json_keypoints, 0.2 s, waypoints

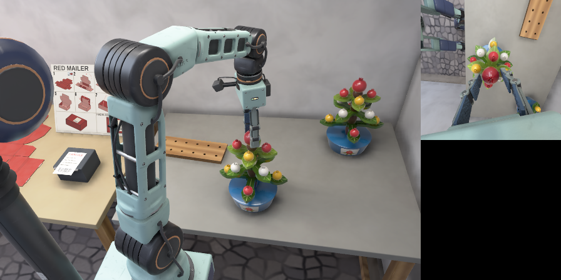R 416 -170 283, 1 -1 -100, 94 35 1, 54. Base. Camera -312 -261 890, 73 22 -64, 20 -97 -10
{"arm": {"points": [415.3, -168.7, 403.2, 381.8, -182.8, 283.0, 451.1, -156.7, 283.4]}, "base": [0.0, 0.0, 0.000]}

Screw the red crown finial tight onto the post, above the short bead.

{"arm": {"points": [415.3, -168.7, 403.2, 391.1, -179.3, 283.0, 441.8, -160.2, 283.3]}, "base": [-0.2, -0.1, 0.000]}
